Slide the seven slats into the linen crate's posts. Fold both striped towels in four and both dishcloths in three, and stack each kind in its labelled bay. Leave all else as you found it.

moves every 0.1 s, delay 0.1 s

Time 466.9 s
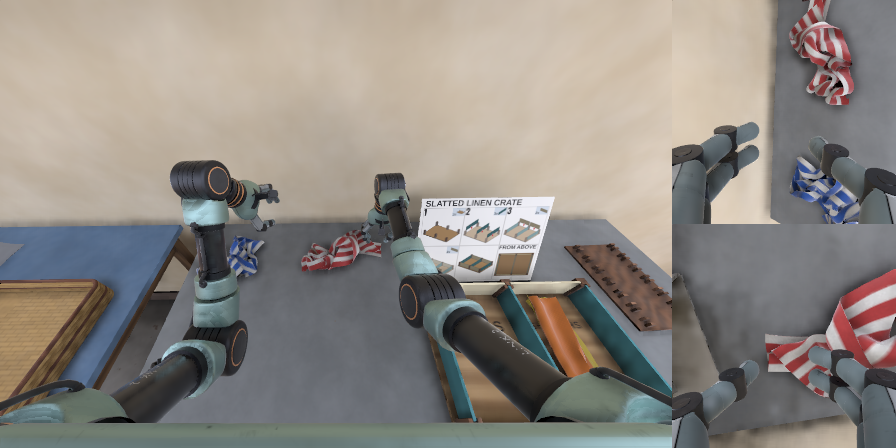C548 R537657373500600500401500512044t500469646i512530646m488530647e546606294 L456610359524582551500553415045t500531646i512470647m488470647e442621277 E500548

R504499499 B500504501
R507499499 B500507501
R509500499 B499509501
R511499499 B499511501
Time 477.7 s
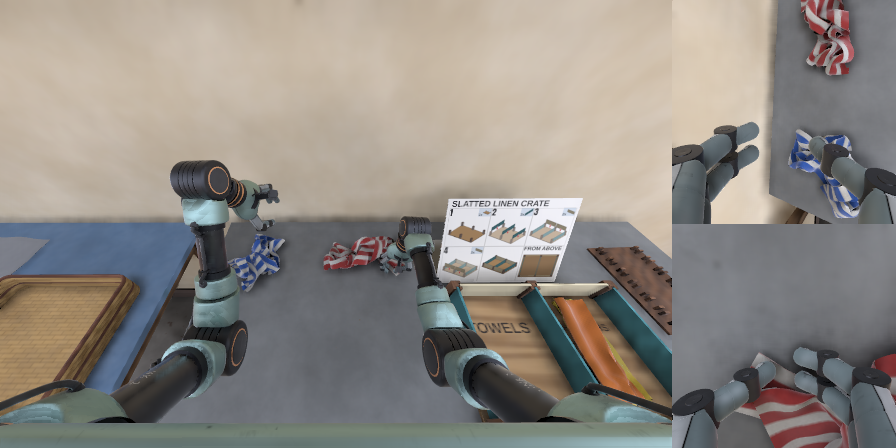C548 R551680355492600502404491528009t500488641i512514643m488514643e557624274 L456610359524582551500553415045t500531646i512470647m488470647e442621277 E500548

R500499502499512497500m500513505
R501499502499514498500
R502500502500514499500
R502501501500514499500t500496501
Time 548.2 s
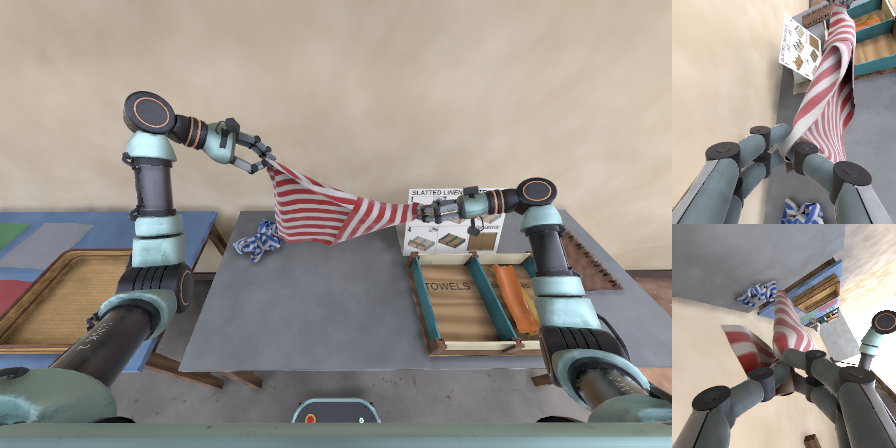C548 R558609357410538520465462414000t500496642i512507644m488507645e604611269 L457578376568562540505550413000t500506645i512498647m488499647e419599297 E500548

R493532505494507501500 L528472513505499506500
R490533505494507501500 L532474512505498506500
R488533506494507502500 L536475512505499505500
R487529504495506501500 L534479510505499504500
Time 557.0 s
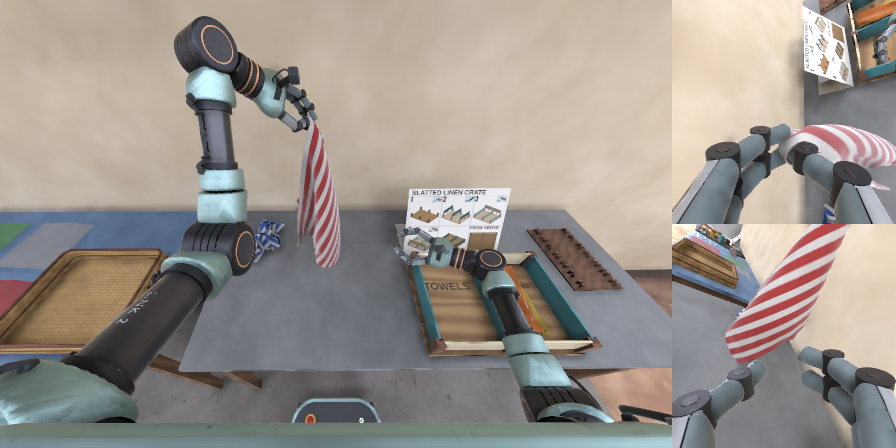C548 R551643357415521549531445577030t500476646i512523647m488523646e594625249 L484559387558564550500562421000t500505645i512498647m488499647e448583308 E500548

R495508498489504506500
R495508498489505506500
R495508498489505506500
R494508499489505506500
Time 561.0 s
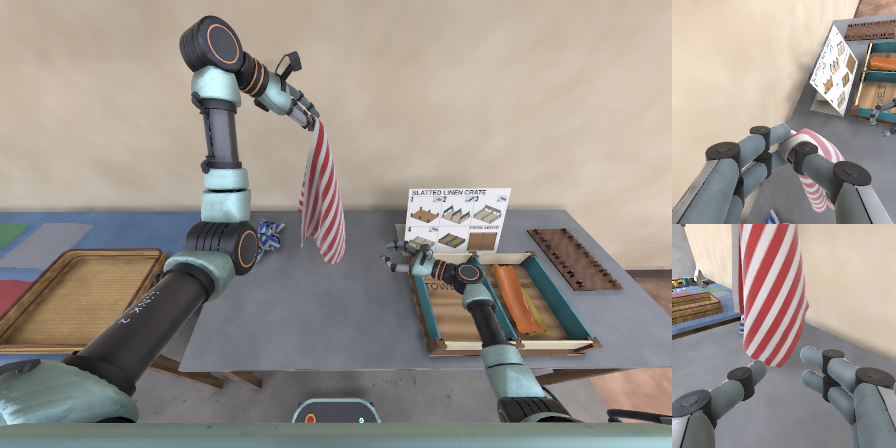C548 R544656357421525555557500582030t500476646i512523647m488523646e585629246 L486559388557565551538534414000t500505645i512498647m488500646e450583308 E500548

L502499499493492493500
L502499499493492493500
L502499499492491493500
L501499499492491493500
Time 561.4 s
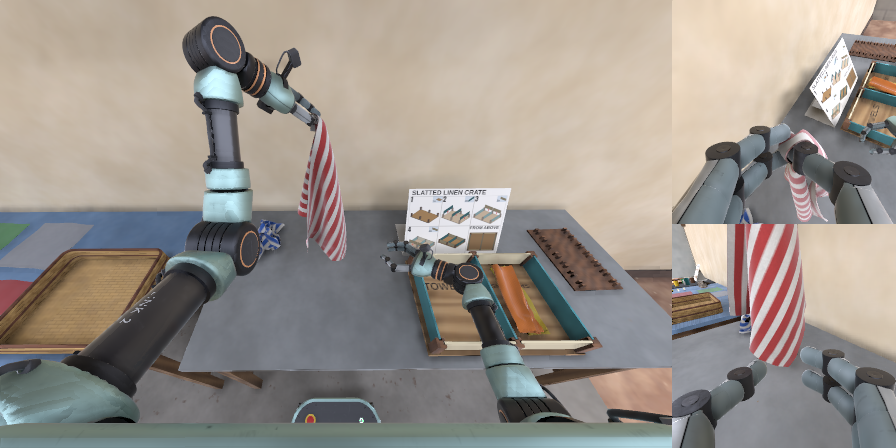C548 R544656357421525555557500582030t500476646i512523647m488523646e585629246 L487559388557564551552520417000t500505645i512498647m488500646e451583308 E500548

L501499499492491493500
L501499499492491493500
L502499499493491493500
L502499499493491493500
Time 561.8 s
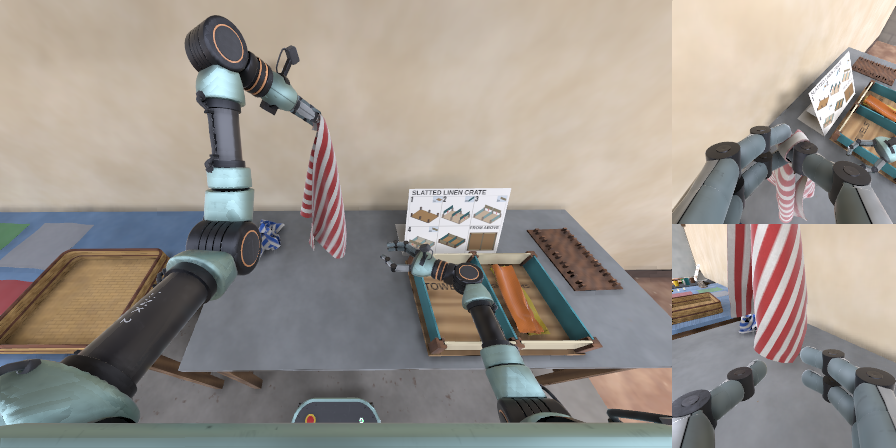C548 R544656357421525555557500582030t500476646i512523647m488523646e585629246 L487559388557565550564504423000t500505645i512498646m488500646e452582308 E500548

L502499499492491493500
L501499499492491493500
L501499499492491493500
L501499499493492494500
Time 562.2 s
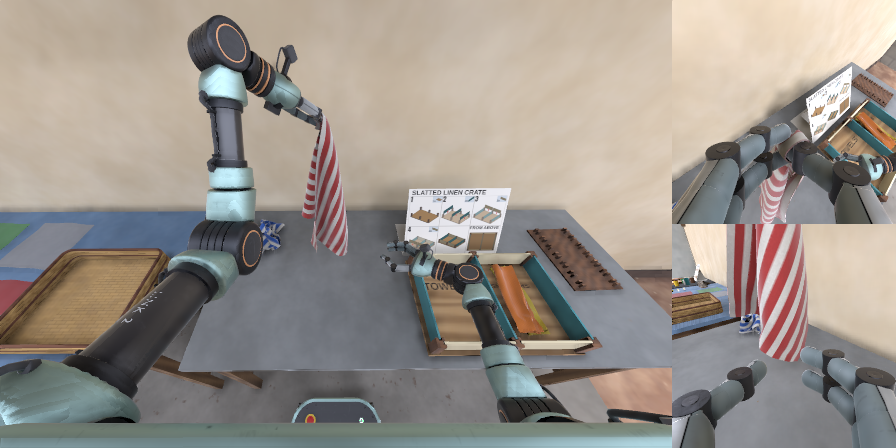C548 R544656357421525555557500582030t500476646i512523647m488523646e585629246 L488559388557565551573489432000t500505645i512498647m488501646e452582308 E500548

L501500498496495496500
hold
hold
L499499499500500500500
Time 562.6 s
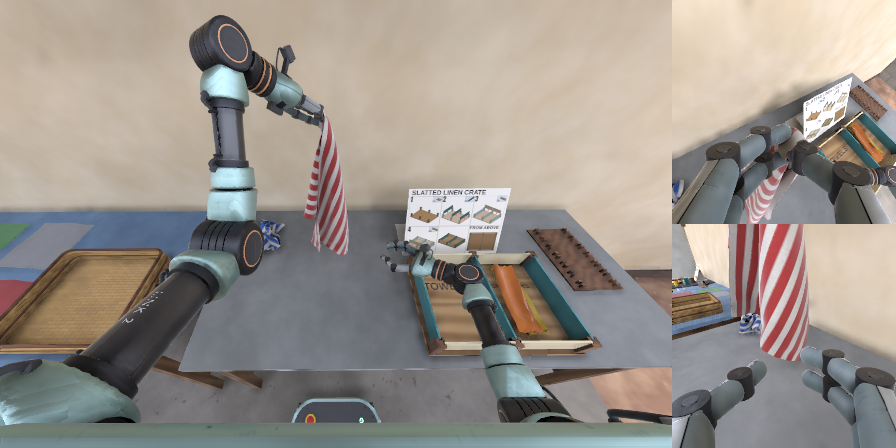C548 R544656357421525555557500582030t500476646i512523647m488523646e585629246 L489559388557565551577480439000t500504645i512498646m488500646e453582309 E500548

hold
L500499499i500523487
L500499499498499499500
L501499499495495496500
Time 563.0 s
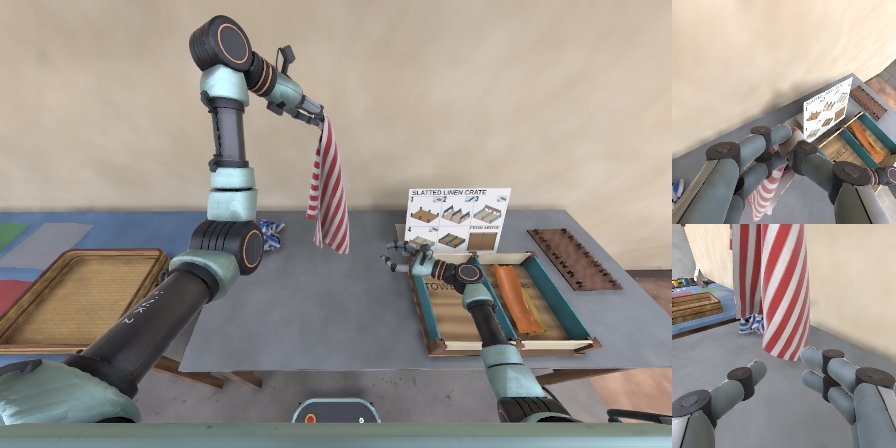C548 R544656357421525555557500582030t500476646i512523647m488523646e585629246 L489559388557565551577480439000t500504645i512498646m488500646e453582308 E500548

L501499499493492494500
L501501498492492494500
L502500499492491493500
L503500499492492493500
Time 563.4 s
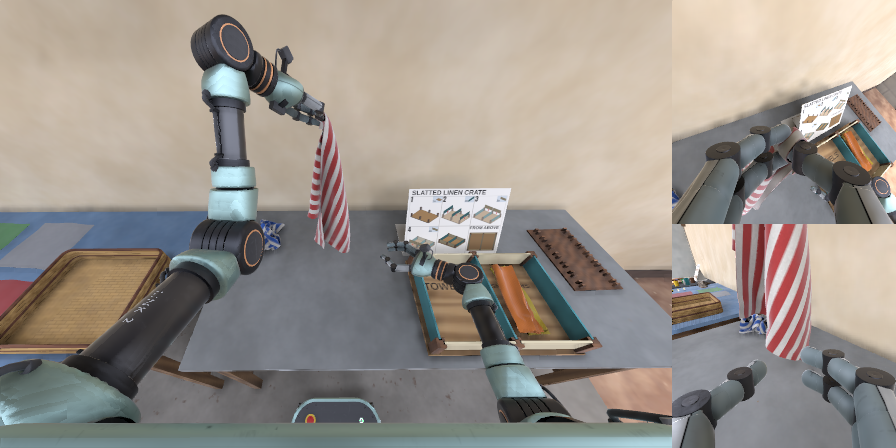C548 R544656357421525555557500582030t500476646i512523647m488523646e585629246 L489559389557565551581469449000t500505645i512498646m488500646e453582308 E500548

L504499500492491493500
L502498499493491493500
L501499499493491493500
L500500500493491493500
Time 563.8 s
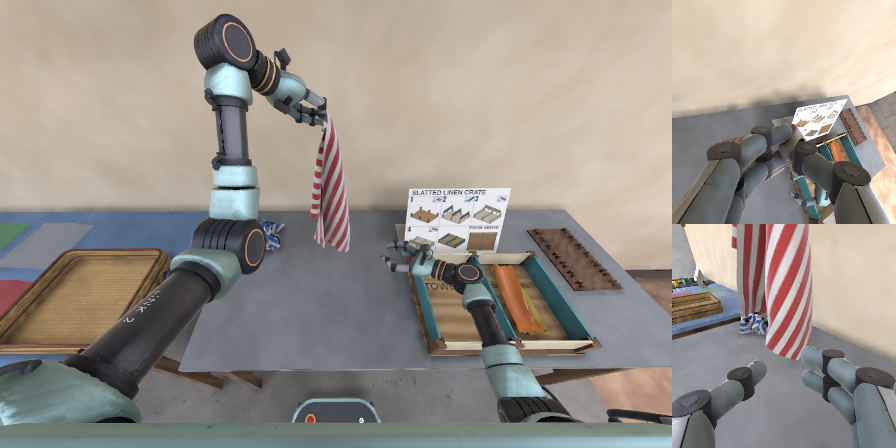C548 R544656357421525555557500582030t500476646i512523647m488523646e585629246 L490558389557565550582456464000t500505645i512499646m488500646e454581309 E500548

L502500500493491493500
L502500500492491493500
L502499499492491493500
L501499499493491493500
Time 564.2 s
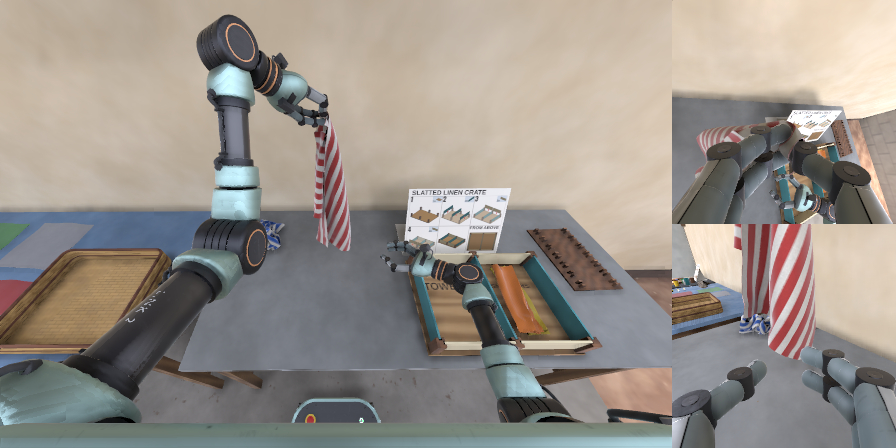C548 R544656357421525555557500582030t500476646i512523647m488523646e585629246 L491559389557565550581444480000t500505645i512498647m488500646e454581308 E500548

L501499498493491493500
L501499499494493494500
L501499499495494496500
L501499499497496497500
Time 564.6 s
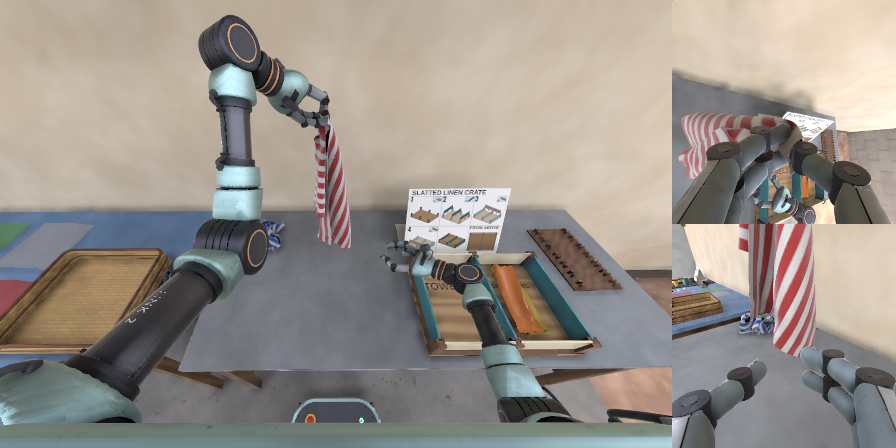C548 R544656357421525555557500582030t500476646i512523647m488523646e585629246 L492559389557565551576435496000t500505645i512498647m488500646e455581308 E500548

L500499498498498498500
hold
hold
hold
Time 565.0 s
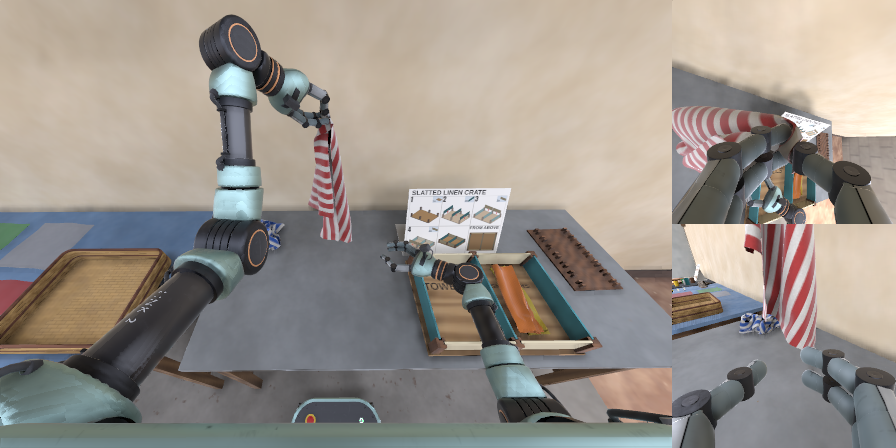C548 R544656357421525555557500582030t500476646i512523647m488523646e585629246 L492559389557565551574433502000t500505645i512499647m488500646e455581308 E500548

hold
hold
hold
hold
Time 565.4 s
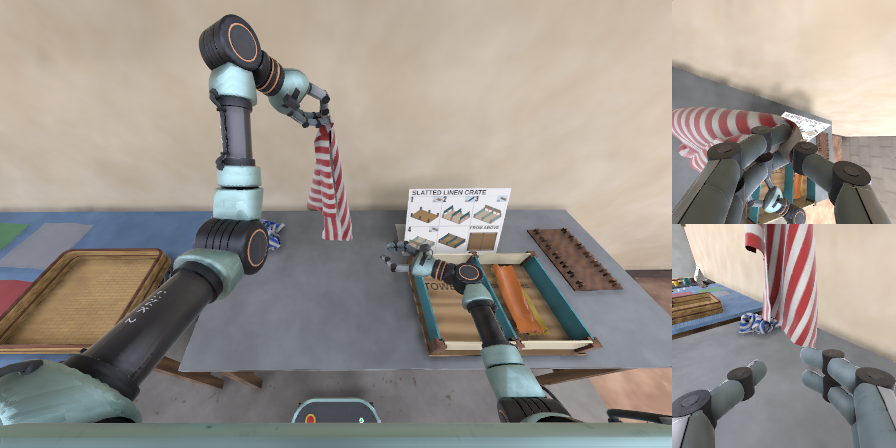C548 R544656357421525555557500582030t500476646i512523647m488523646e585629246 L492559389557565551574433502000t500505645i512499647m488500646e455581308 E500548

hold
hold
hold
hold
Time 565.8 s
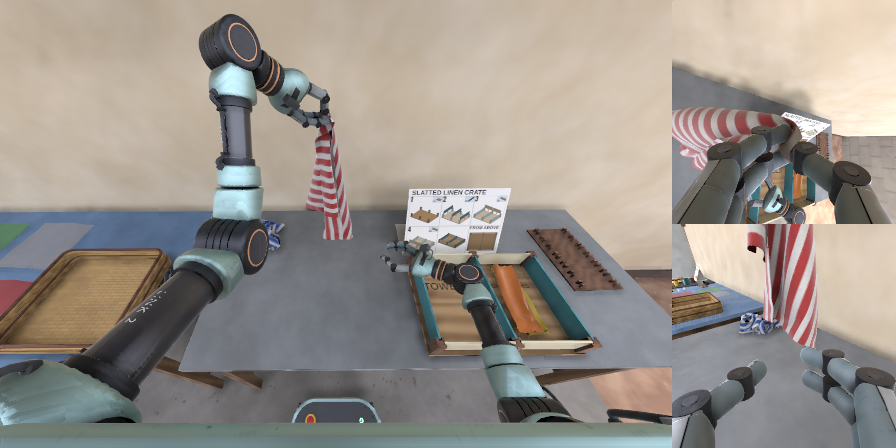C548 R544656357421525555557500582030t500476646i512523647m488523646e585629246 L492559389557565551574433502000t500505646i512499646m488500646e455581308 E500548

hold
hold
hold
hold
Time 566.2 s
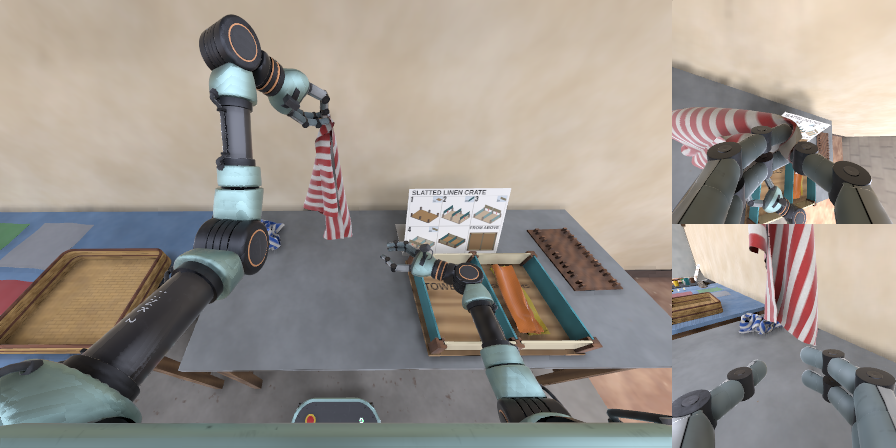C548 R544656357421525555557500582030t500476646i512523647m488523646e585629246 L492559389557565551574433502000t500505645i512499646m488500646e455581308 E500548

hold
hold
hold
R495499502500498500500t500502500i500498500m500498501
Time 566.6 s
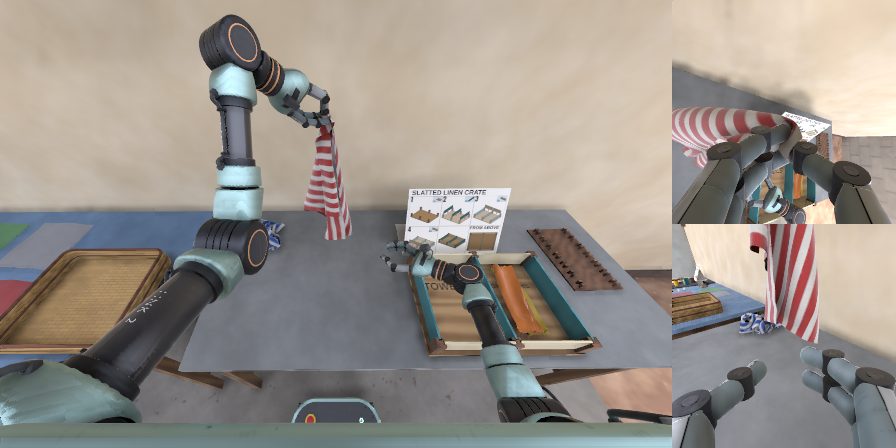C548 R544656357421525555557500582030t500476646i512523647m488523646e585629246 L492559389557565551574433502000t500505645i512498647m488500646e455581308 E500548

R489499506500495499500t500503499i500497499m500499500
R482498512499492499500t500507498i500494498m500495499
R477497516499490498500t500501500i500499500m500499500
R475497518499489498500t500499501i500501501
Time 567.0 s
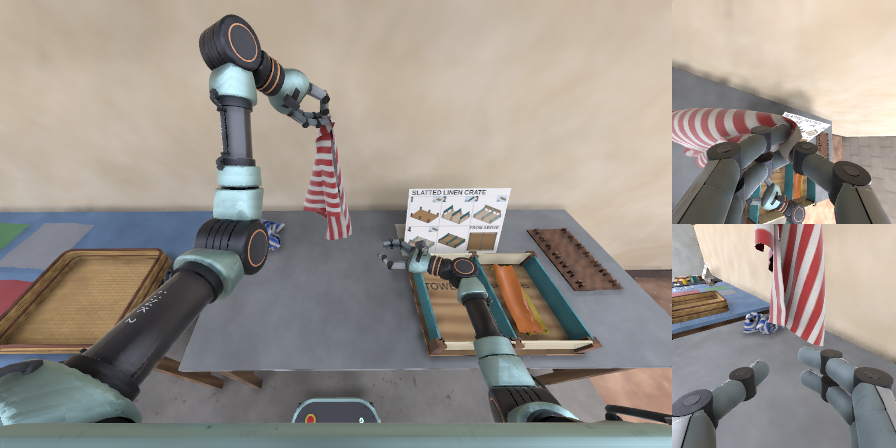C548 R540656360417526550552500586025t500479645i512520646m488522646e582629252 L492559389557565551574433502000t500505645i512498647m488500646e455581308 E500548

R474497517499489498500t500497501
R474497517499489498500
R475497517500489498500i500501500
R475497517499489498500
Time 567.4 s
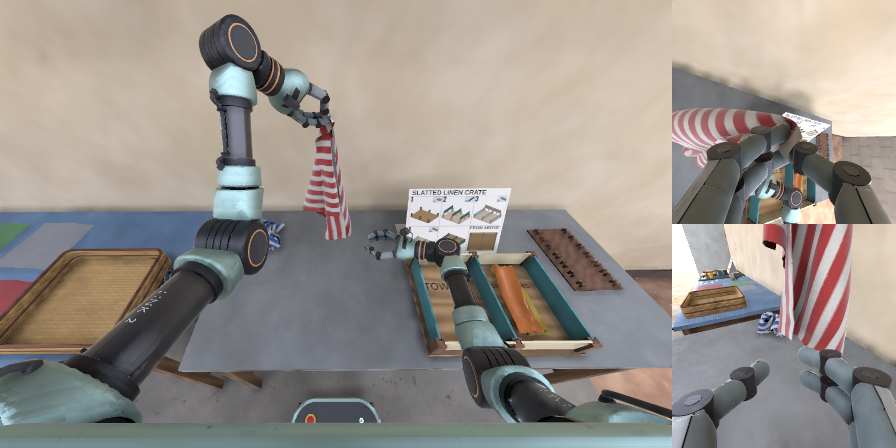C548 R529655367411528536537500593026t500478646i512520647m488521647e574625268 L492559389557565551574433502000t500505645i512498647m488500646e455581308 E500548

R476497517499490498500
R480497513499492499500
R486498508500494499500
R493499503500497499500
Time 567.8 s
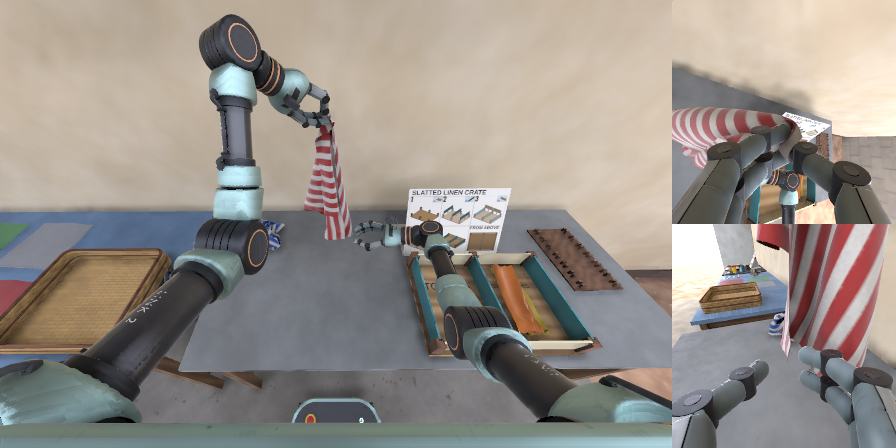C548 R519654374407530522523500597027t500478646i512521647m488521647e568616284 L492559389557565551574433502000t500505645i512498647m488500646e455581308 E500548

hold
hold
hold
hold
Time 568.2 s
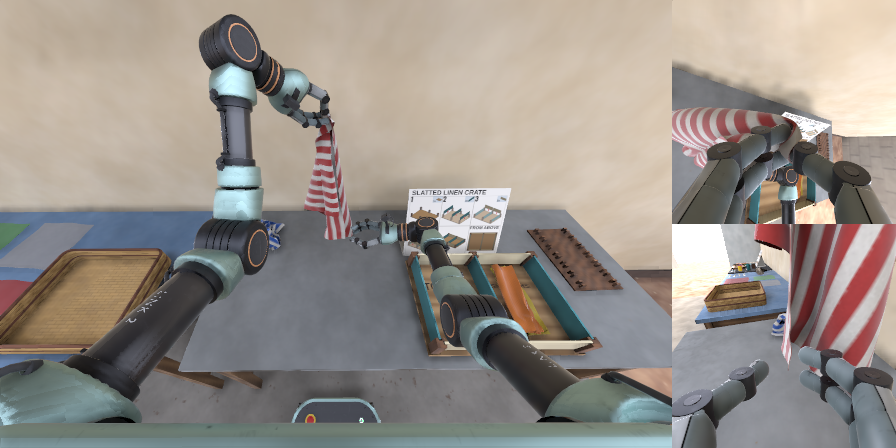C548 R517654375407531520521500598027t500478646i512521647m488521647e567614287 L492559389557565551574433502000t500505645i512498647m488500646e455581308 E500548

hold
R500499499
hold
hold
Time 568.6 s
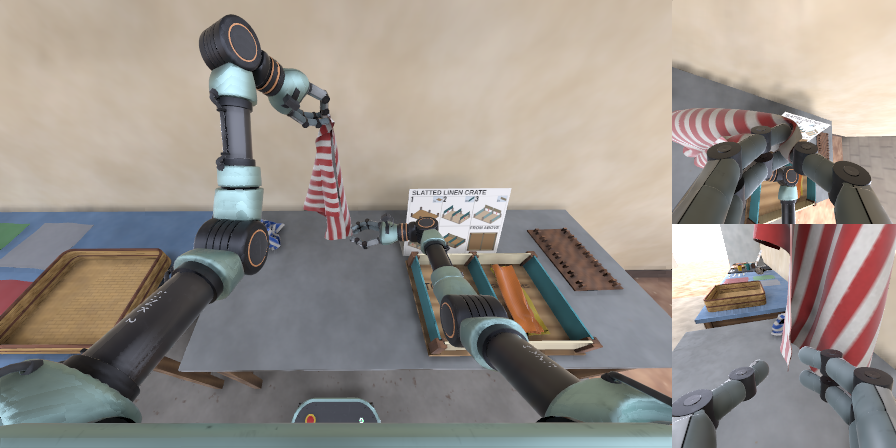C548 R517654375407531520521500598027t500478646i512521647m488521647e567614287 L492559389557565551574433502000t500505645i512498647m488500646e455581308 E500548

hold
hold
hold
hold
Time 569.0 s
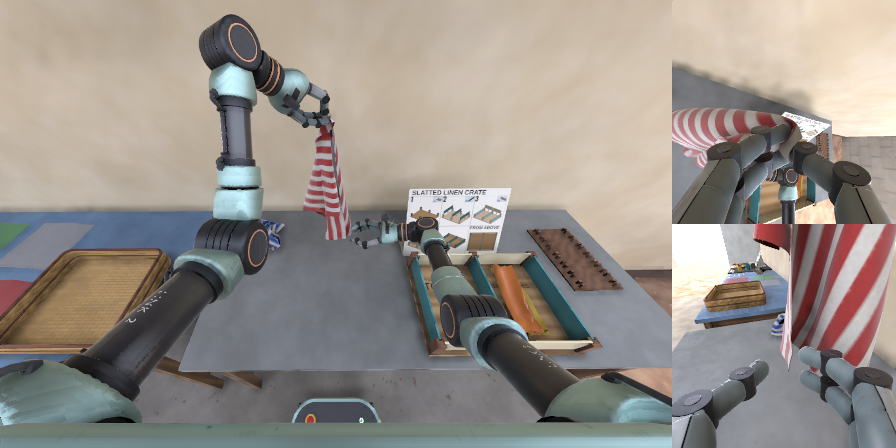C548 R517654375407531520521500598027t500478646i512521647m488521647e567614287 L492559389557565551574433502000t500505645i512498647m488500646e455581308 E500548

hold
R497500500
R493501501
R487503503
R484504504
R482505505
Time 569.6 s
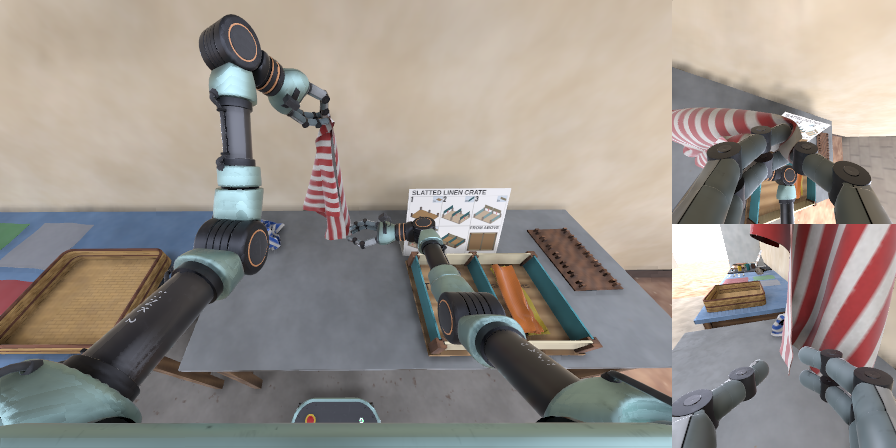C548 R515655376407531520521500598027t500478646i512521647m488521647e565612289 L492559389557565551574433502000t500505645i512498647m488500646e455581308 E500548

R483505504
R486503504
R490502502
hold
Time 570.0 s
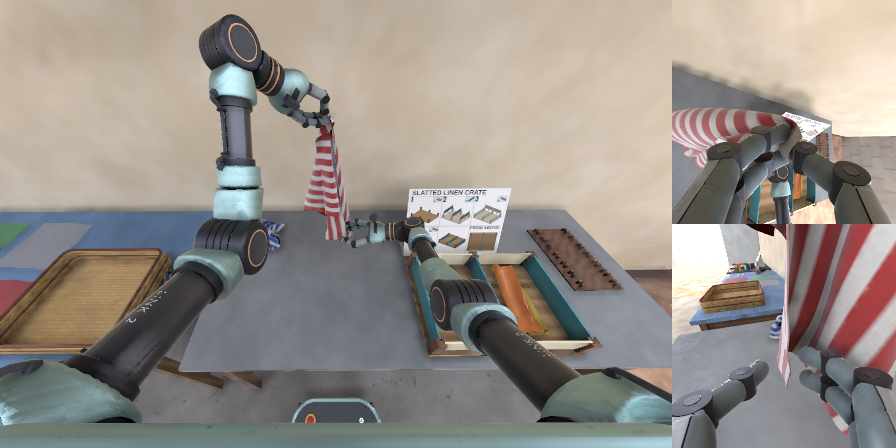C548 R508658378407531520521500598027t500478646i512521647m488521647e561608293 L492559389557565551574433502000t500505645i512498647m488500646e455581308 E500548

hold
hold
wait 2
Rt500505500i500494500m500495500
hold
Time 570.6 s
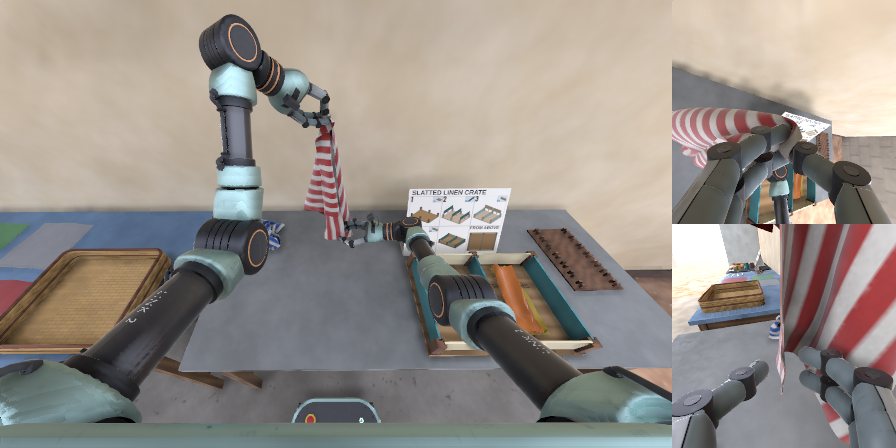C548 R507658379407531520521500598027t500478646i512521647m488521647e561607294 L492559389557565551574433502000t500505645i512498647m488500646e455581308 E500548

Rt500505500i500494500m500495500
Rt500505500i500494500m500495500
Rt500505500i500494500m500495500
Rt500505500i500494500m500495500
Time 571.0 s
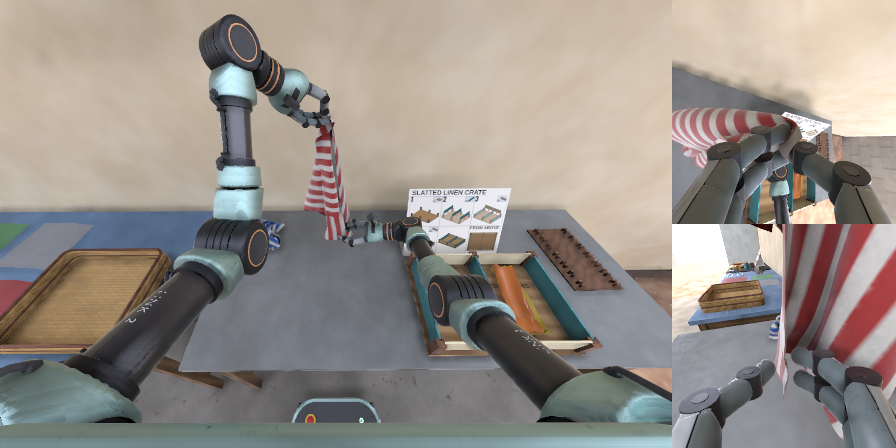C548 R507658379407531520521500598013t500484646i512514647m488515647e561607294 L492559389557565551574433502000t500505645i512498647m488500646e455581308 E500548

Rt500505500i500494500m500495500
Rt500505500i500494500m500495500
Rt500505500i500495500m500494500
Rt500505500i500494500m500494500
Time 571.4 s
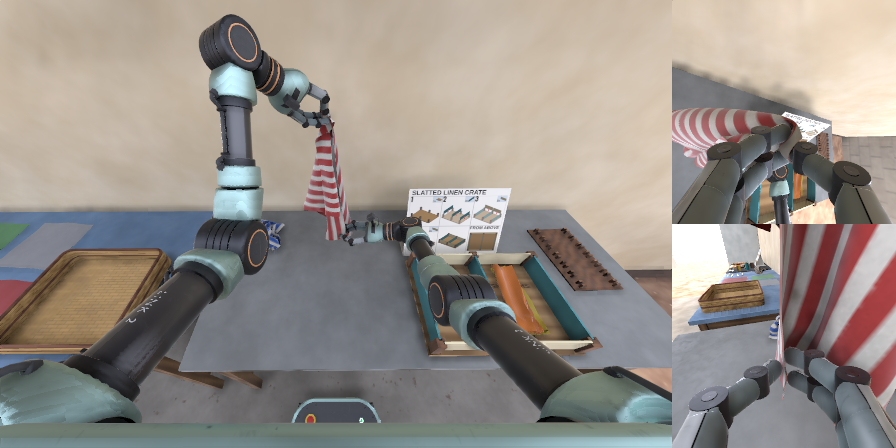C548 R507658379407531520521500598000t500491646i512507647m488509647e561607294 L492559389557565551574433502000t500505645i512498647m488500646e455581308 E500548

Rt500505500i500494500m500494500
Rt500507499i500494499m500493499
Rt500508496i500492496m500493497
Rt500521489i500482491m500484492
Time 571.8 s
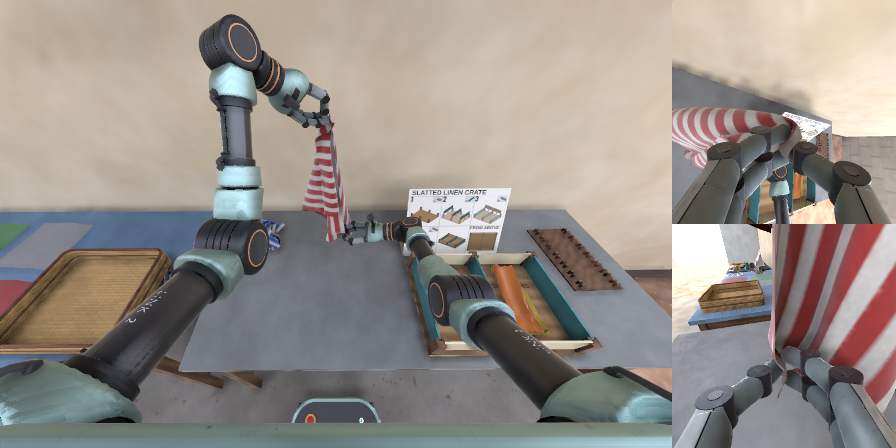C548 R507658379407531520521500598000t500491647i512506649m488506648e561607294 L492559389557565551574433502000t500505645i512498647m488500646e455581308 E500548

Rt500530481i500473485m500476486
Rt500533479i500471484m500474485
Ri500472484
Rt500531480
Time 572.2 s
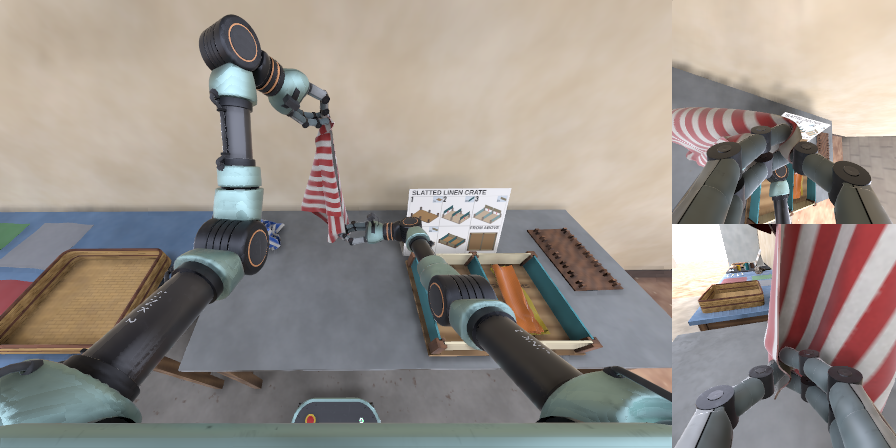C548 R507658379407531520521500598000t500494646i512504648m488505647e561607294 L492559389557565551574433502000t500505645i512498647m488500646e455581308 E500548

hold
hold
hold
hold
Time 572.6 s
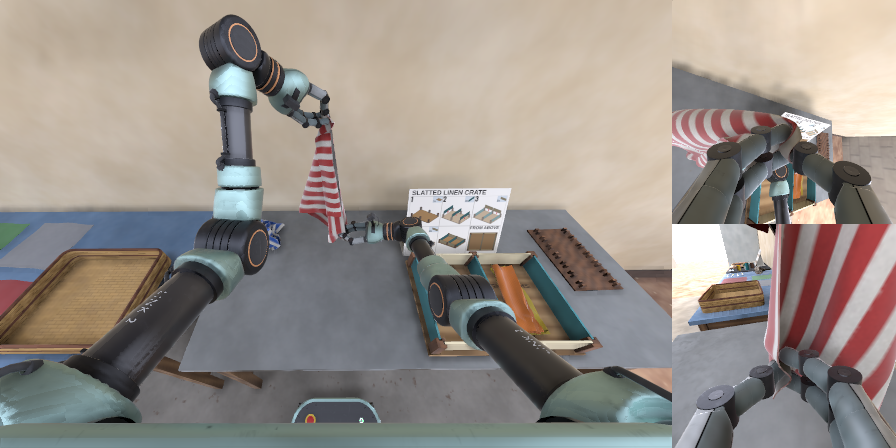C548 R507658379407531520521500598000t500494646i512504648m488505647e561607294 L492559389557565551574433502000t500505645i512498647m488500646e455581308 E500548

hold
hold
hold
hold
